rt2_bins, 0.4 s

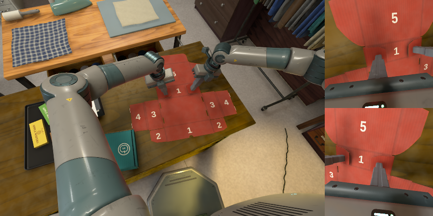R 638 -93 22, 1 26 -97, -1 -97 -26, 0. L 638 62 22, 0 -26 -97, -1 -97 26, 0. Base. Camera 214 212 781, 40 -14 -91, -21 -98 5

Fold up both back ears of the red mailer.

0 127 124 168 126 128 128 254 127 132 168 130 128 128 255 128 128 128
